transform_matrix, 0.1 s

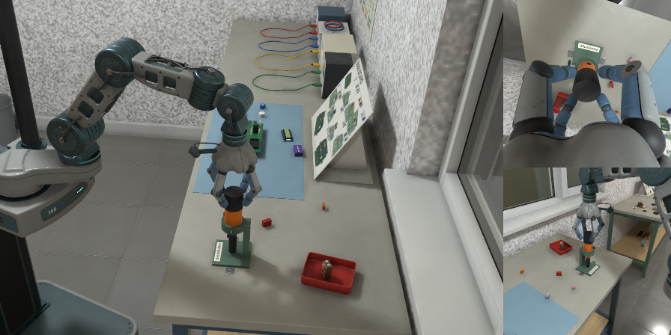R 631 158 205, 0 1 -100, 16 99 1, 59, tips 0 -39 157, 39 0 157, 0 39 157, -39 0 157. Camera 1153 -872 1059, -35 76 -56, 90 44 4
matrix: -0.986 0.164 0.000 0.631 0.164 0.986 0.007 0.158 0.001 0.007 -1.000 0.205; gripper: 0.059; thumb: 0.000 -0.039 0.157; index: 0.039 0.000 0.157; middle: 0.000 0.039 0.157; ring: -0.039 0.000 0.157

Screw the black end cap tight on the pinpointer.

matrix: -0.948 -0.318 -0.003 0.631 -0.318 0.948 0.006 0.158 0.001 0.007 -1.000 0.206; thumb: 0.000 -0.038 0.157; index: 0.040 0.000 0.157
